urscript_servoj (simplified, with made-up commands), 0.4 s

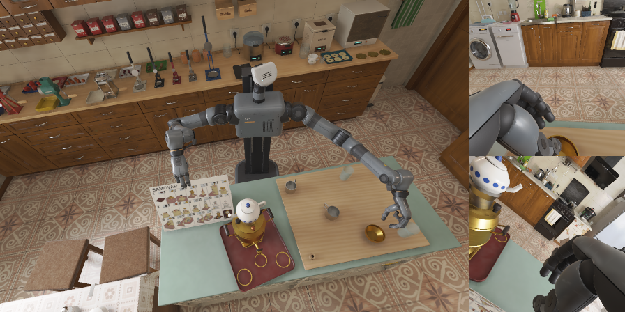R joints -1 76 30 128 78 -78 23, 504 -372 344, 18 3 -98, 97 17 18, 28, tips 17 25 123, 26 69 125, 6 69 124, -13 40 66. L joints 28 61 1 66 68 -60 28, 663 584 177, 29 -45 -85, -84 -54 0, 25, tips 17 -26 124, 25 -67 125, 6 -67 124, -13 -40 66. Torso joints 579. Base. Camera 1034 -65 1238, -60 -7 -80, -1 100 -8
right: servoj([-0.0095, 1.3324, 0.5194, 2.2377, 1.3559, -1.3549, 0.3981])
right: rq_move(181)
right: set_thumb([0.017, 0.025, 0.123])
right: set_index([0.026, 0.069, 0.125])
right: set_middle([0.006, 0.069, 0.124])
right: set_ring([-0.013, 0.040, 0.066])
left: servoj([0.4962, 1.0658, 0.0228, 1.1491, 1.1923, -1.0474, 0.4848])
left: rq_move(190)
left: set_thumb([0.017, -0.026, 0.124])
left: set_index([0.025, -0.067, 0.125])
left: set_middle([0.006, -0.067, 0.124])
left: set_ring([-0.013, -0.040, 0.066])
set_torso([0.579])
set_base([0.000, 0.000, 0.0000])

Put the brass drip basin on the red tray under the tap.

right: servoj([0.0758, 1.4067, 0.5307, 2.1828, 1.4406, -1.3994, 0.4087])
right: set_index([0.026, 0.069, 0.124])
left: servoj([0.5016, 1.0710, 0.0227, 1.1508, 1.1939, -1.0549, 0.4885])
left: rq_move(188)
left: set_index([0.026, -0.067, 0.125])
left: set_ring([-0.013, -0.040, 0.067])
set_torso([0.542])
set_base([0.000, 0.000, -0.0003])
